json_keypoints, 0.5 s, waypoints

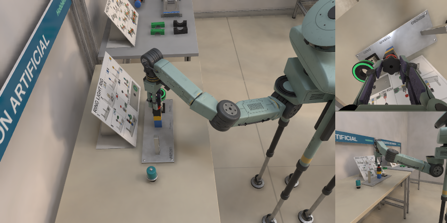R 798 -72 1029, 0 0 -100, 56 83 0, 41. Camera 759 851 1979, -1 -67 -74, -100 6 -4
{"arm": {"points": [797.7, -71.6, 1149.4, 781.0, -97.2, 1029.4, 815.0, -46.5, 1029.4]}}

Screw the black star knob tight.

{"arm": {"points": [798.4, -70.4, 1149.4, 778.2, -101.7, 1029.4, 819.1, -39.7, 1029.4]}}
